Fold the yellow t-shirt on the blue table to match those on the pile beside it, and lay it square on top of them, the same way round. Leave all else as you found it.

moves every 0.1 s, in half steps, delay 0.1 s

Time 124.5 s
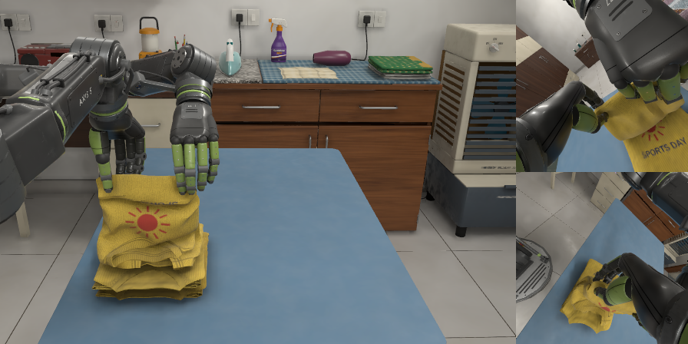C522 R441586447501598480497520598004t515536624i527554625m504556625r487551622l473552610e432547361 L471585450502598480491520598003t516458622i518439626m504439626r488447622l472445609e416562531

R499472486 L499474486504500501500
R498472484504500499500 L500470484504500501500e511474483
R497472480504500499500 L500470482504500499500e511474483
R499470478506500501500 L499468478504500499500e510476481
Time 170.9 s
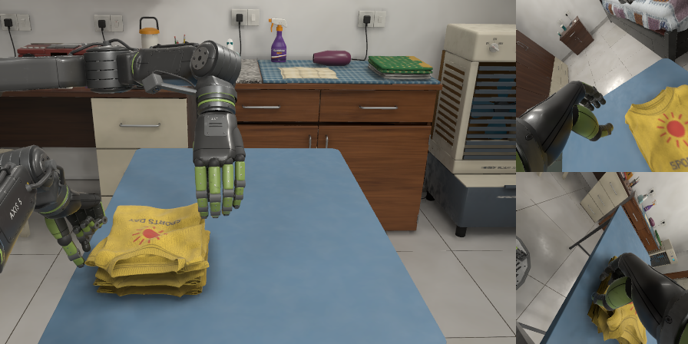C522 R428617443526597502494500600017t515524625i515569625m506543574r490540566l479539560e422573343 L482586436500600500491500600042t515481624i521425625m504425625r488424622l472423609e427550507

R511498502
R511498502
R509498502
R509498502
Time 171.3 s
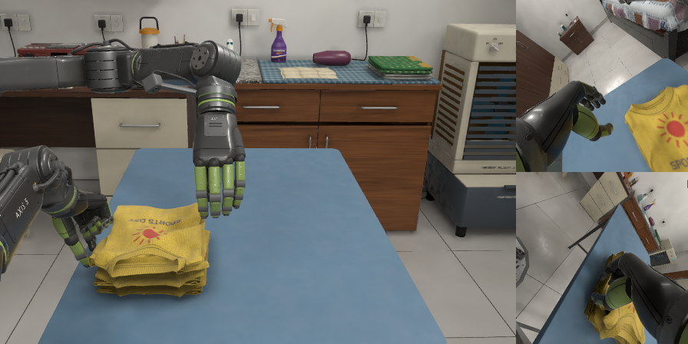C522 R431617443525597502494500600017t515524625i515569625m506543574r490540566l479539560e422573343 L482586436500600500491500600042t515481624i521425625m504425625r488424622l472423609e427550507

R508498500
R506498501
R504498501
hold
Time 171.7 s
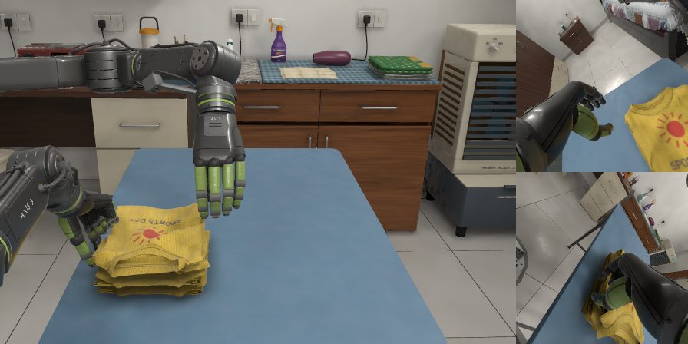C522 R433617443525597502494500600017t515524625i515569625m506543574r490540566l479539560e422573344 L482586436500600500491500600042t515481624i521425625m504425625r488424622l472423609e427550507

Rt499500499
R498498500
Rt499501499
R496498499
R484496500
R473494498
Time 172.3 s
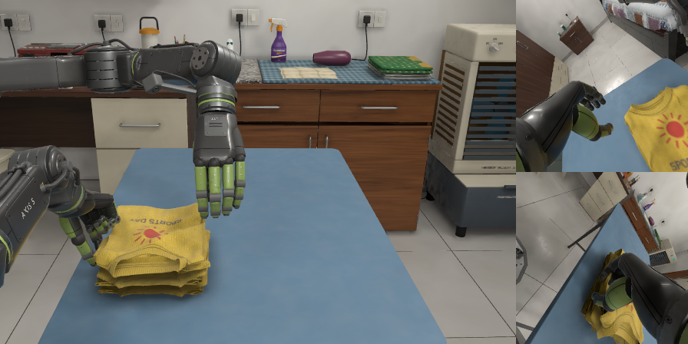C522 R433617443526597502494500600016t515525624i515569625m506543574r490540566l479539560e422572344 L482586436500600500491500600042t515481624i521425625m504425625r488424622l472423609e427550507

R470488495
R473480488t500493500i500507500
R480466476t500481500i500519500
R486454466t500481500i500519500e491462469
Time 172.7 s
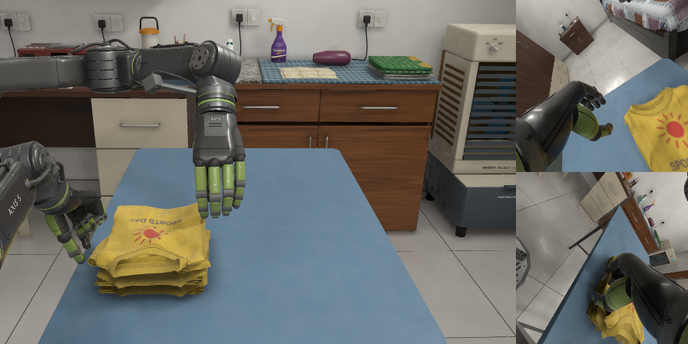C522 R428614442526597502494500600018t515524624i515570625m506543574r490540566l479539560e421572342 L482586436500600500491500600042t515481624i521425625m504425625r488424622l472423609e427550507

R491448461t500487500
R496448458498500500500
R500452457499504504500
R505458458500508508500
